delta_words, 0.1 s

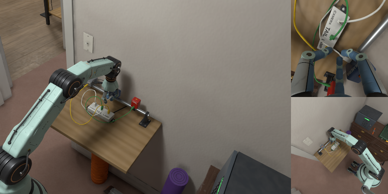R -49 1043 1089, -1 100 -1, 50 1 87, 22, tips 0 -30 147, 12 7 147, -12 7 147. Base. Camera 1150, 11 67 73, 99 -16 0

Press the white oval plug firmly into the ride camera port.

R right 3 up 1 away 3 tipaway 0 close 1t500499500i499500500m500500500
